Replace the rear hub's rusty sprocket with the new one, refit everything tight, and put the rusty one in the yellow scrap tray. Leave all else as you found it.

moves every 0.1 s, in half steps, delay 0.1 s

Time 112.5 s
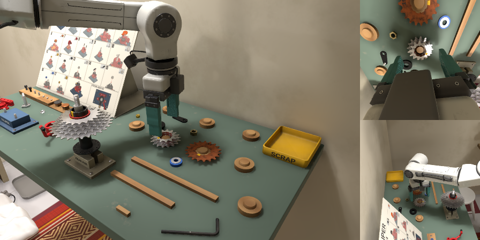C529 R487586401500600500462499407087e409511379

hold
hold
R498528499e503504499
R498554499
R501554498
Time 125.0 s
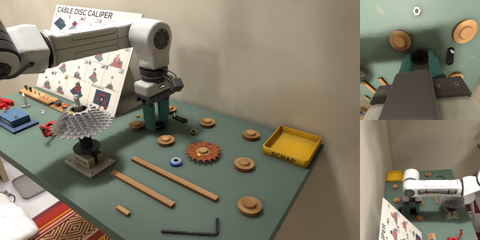C529 R480597419500600500564500577039e416530367

R495448496500494500500e484484508
R490428487500488500500e476484505
R480412476500482500500e463486500
R467408465498476499500e456492490
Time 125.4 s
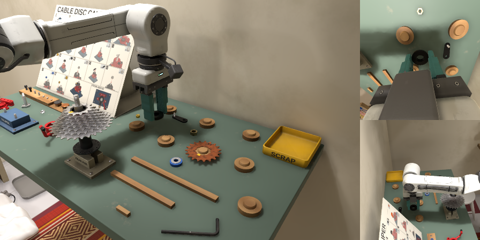C529 R480587418500600501560500580039e413527368

R456412454498474499500e444484490
R448418444500474500500e429464494
R440430436499472502500e415446497
R436438430497472501500e410436493
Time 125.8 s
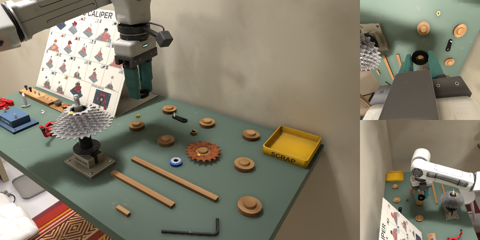C529 R471568409500600501546499589039e401523366

R433446427497474501500e407430485
R431452426498474499500e405422478
R430462423498472499500e413436464
R433474427498474499500e426468448
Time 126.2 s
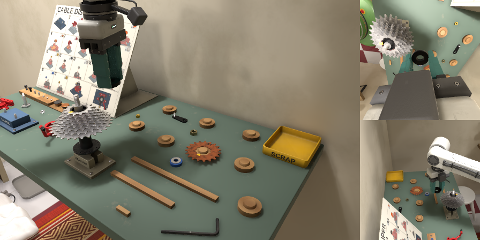C529 R458556395500600501528499596039e382510363

R447494439497478501500e449496446
R461512458497484501500e467508454
R481528479
R492536492498496499500
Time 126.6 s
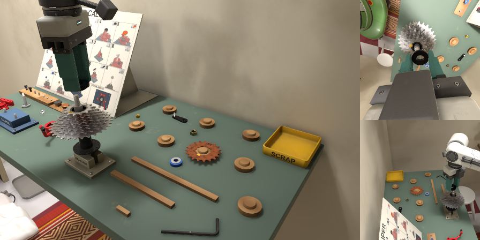C529 R446553382500600500512500599039e370507352

R500534500
R500524500500500500500
R500514500
hold
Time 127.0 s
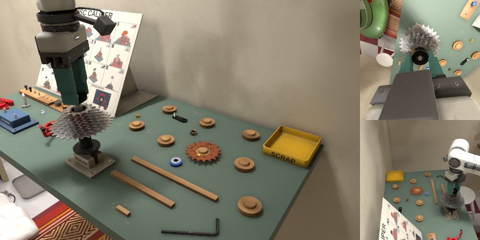C529 R445559381500600499511501599039e370510349

hold
hold
R500504500
R500508500
R500512500
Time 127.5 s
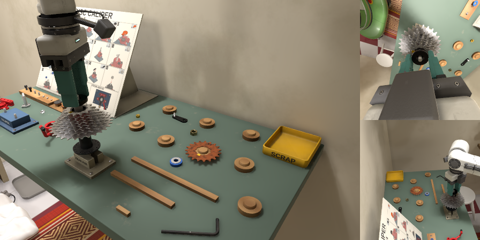C529 R445560381500600500511500599039e370510349

R500514500
R500514500
R500512500
hold
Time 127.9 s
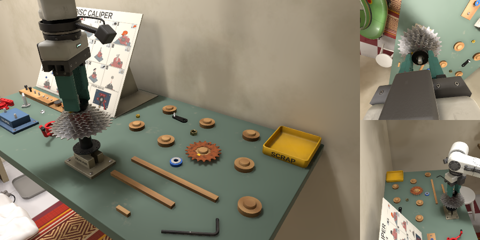C529 R445562381500600500511500599039e370511348

R500504500
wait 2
R500504500500548500500e492472514
R500504500500596500500
R500504500500618500500e488440530
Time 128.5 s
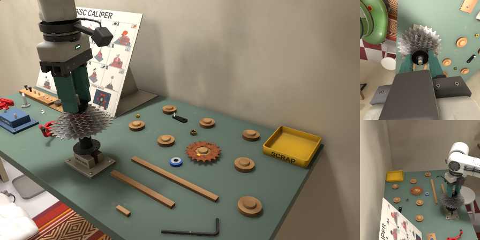C529 R445563381500600500532500595039e369510349

R500504500500620500500
R500504500500622500500
R500504500500622500500e495440528
R500504500500620500500
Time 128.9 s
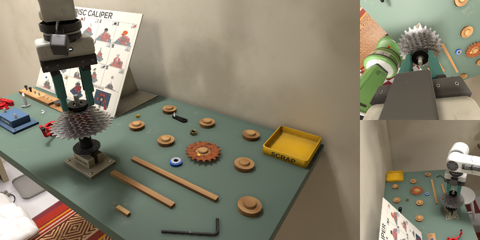C529 R445563381500600500588500547039e367498355

R500504500502620501500
R500504500502622501500
R500504500500622500500e502452520
R500504500500620500500
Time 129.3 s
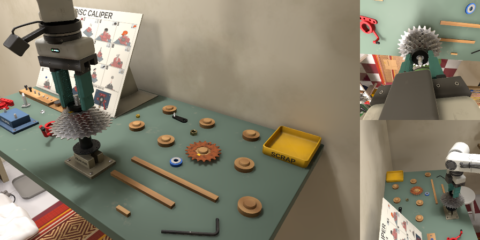C529 R445563381500600500588500453039e368488360

R500504500500620500500e510454522
R500504500500622500500
R500504500500622500500
R500504500500622500500e512458518
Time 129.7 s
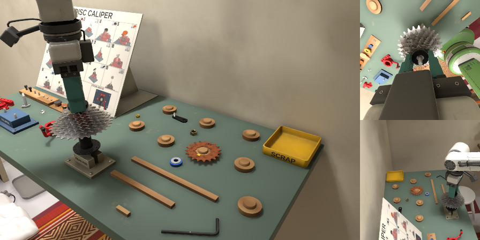C529 R445563381500600500532500405039e369479364

R500504500500620500500
R500504500500618500500e506484507
R500504500500616500500e499494502
R500504500500616500500
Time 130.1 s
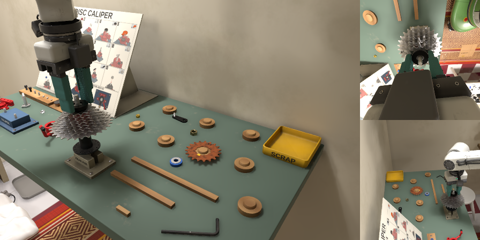C529 R445563381500600500441500420039e371472367

R500504500500616500500e498500499
R500504500500616500500
R500504500500614500500e499508497
R500504500500614500500e495508496
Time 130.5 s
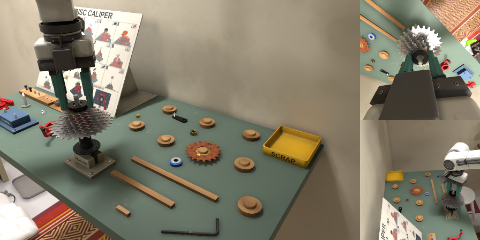C529 R445563381500600500401500489039e371471367

R500504500500614500510
R500504500500590500500e500498500
R500504500500550500500
R500504500501488498500
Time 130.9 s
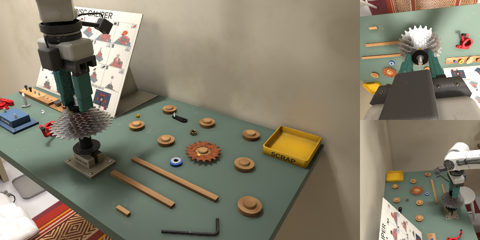C529 R445563381500600500417500556039e371471367

R500502500500426500500
R500498500500388500500
R500500500500376500500
R500502500500376500500
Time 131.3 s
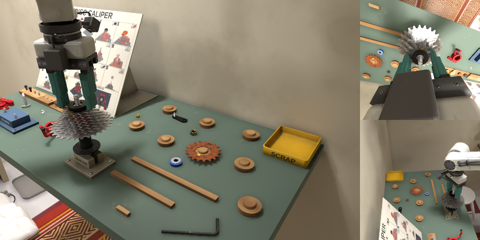C529 R445563381500600500400500505049e370476365

R500502500500376500500
R501502498500376500500e494540482
R501502498500376500500
R500502500500374500500
